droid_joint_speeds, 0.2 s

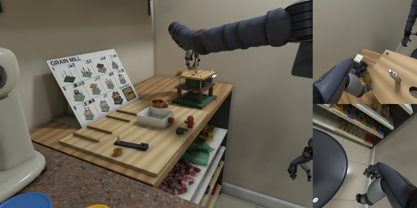R joints -24 11 -7 49 27 -10 -14, 96 -290 488, -37 0 -93, 93 0 -37, 60, tips 15 9 125, 21 84 126, 4 85 125, -12 85 122, -28 87 109. L joints 75 7 -57 43 92 -84 -67, 644 17 1069, 0 0 -100, 12 99 0, 23, tips 14 -28 124, 24 -67 125, 6 -65 125, -9 -41 59, -22 -40 54. Torso joints 800. Camera -155 956 1308, 71 -61 -35, -65 -76 -1

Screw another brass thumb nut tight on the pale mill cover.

[0.00, 0.00, 0.01, 0.00, -0.01, 0.00, 0.00, 0.37, 0.000, 0.000, 0.000, 0.000, 0.000, 0.000, 0.000, 0.000, 0.000, 0.000, 0.000, 0.000, 0.000, 0.000, 0.000, -0.01, 0.02, 0.00, 0.04, -0.01, 0.03, 0.05, 0.75, 0.000, 0.000, 0.000, 0.000, 0.000, 0.000, 0.000, -0.006, 0.001, 0.000, 0.000, 0.000, 0.000, 0.000, 0.000, 0.000]
